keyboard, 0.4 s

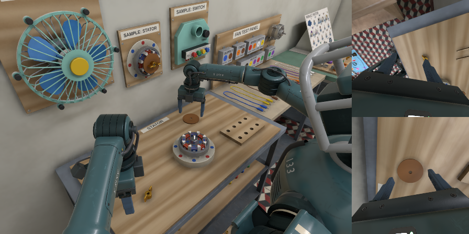R 62 588 843, 0 100 0, 95 0 -31, 90. L -123 484 337, 0 100 0, -21 0 98, 70. Base. Camera 642, -1 59 81, 100 1 0

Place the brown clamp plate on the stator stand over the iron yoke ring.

R> d2 f22
